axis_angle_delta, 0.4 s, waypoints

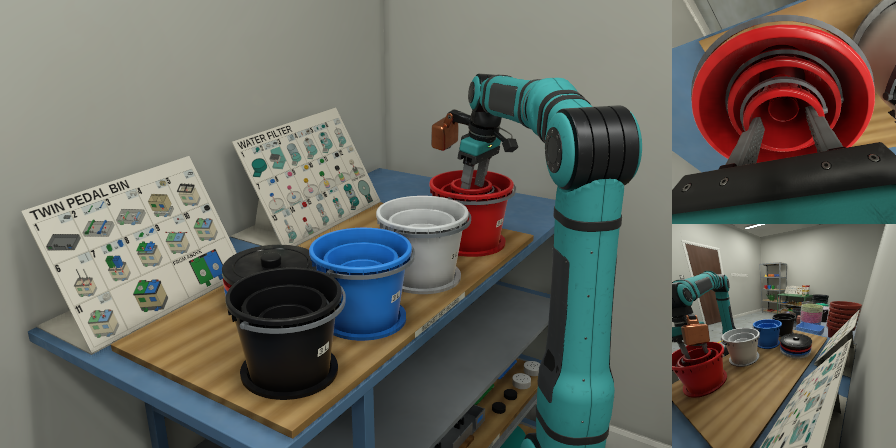R 466 -430 165, 17 -1 -98, 8 100 0, 55. Camera -248 1043 722, 56 -74 -37, -80 -59 -4

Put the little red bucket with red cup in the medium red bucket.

position: 0.0 0.1 -3.7; gripper: 5.9
